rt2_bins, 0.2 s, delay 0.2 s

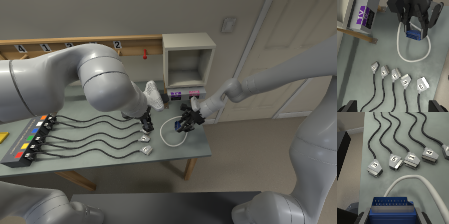R 444 -71 156, -4 68 -73, 99 -7 -12, 52. L 362 79 351, 50 -6 -86, -82 -34 -46, 85. Camera 22 -1 744, 66 -1 -75, -2 -100 0

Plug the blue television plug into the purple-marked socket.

0 128 124 131 136 139 122 129 128 120 121 121 117 137 0
